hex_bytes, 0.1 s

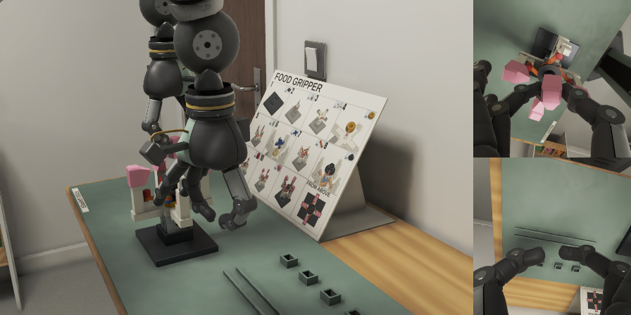R -35 296 610, 1 100 0, -67 0 75, 14, tips 0 -17 129, 23 102 129, 0 15 131, -23 102 129. L -118 260 863, 0 100 0, -71 0 -70, 16, tips 0 17 144, 23 -77 145, 0 -17 146, -23 -78 145. Base. Camera 479, -1 32 95, 100 4 0

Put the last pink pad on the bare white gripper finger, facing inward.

8027FC801800800800E2880080080080080080080080080080080080087182C8367F87E890EFCF800800800800800800800800800800800800800800800
